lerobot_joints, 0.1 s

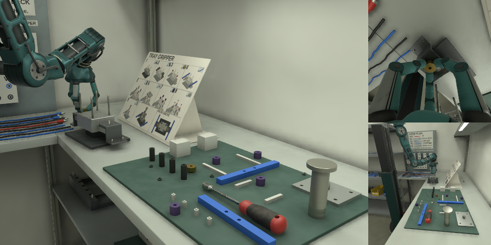R joints -13 12 100 41 -103 109, 423 152 89, 0 0 -100, 12 -99 0, 22, tips 0 -18 150, 17 10 151, -18 10 151. Torso joints 805. Base. Camera -260 -924 361, 72 64 -26, 66 -75 0
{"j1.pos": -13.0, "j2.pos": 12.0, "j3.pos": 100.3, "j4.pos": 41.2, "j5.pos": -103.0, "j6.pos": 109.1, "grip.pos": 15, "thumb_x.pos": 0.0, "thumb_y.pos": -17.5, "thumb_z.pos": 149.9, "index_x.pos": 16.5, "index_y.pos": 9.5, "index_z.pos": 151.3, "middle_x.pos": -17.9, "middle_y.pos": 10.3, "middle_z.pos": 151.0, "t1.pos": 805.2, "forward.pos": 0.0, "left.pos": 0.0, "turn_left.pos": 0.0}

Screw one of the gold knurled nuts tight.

{"j1.pos": -13.1, "j2.pos": 11.8, "j3.pos": 100.7, "j4.pos": 41.1, "j5.pos": -102.8, "j6.pos": 109.7, "grip.pos": 3, "thumb_x.pos": 0.0, "thumb_y.pos": 2.5, "thumb_z.pos": 138.9, "index_x.pos": -12.5, "index_y.pos": -7.4, "index_z.pos": 131.3, "middle_x.pos": 10.1, "middle_y.pos": -5.7, "middle_z.pos": 132.0, "t1.pos": 805.2, "forward.pos": 0.0, "left.pos": 0.0, "turn_left.pos": 0.0}
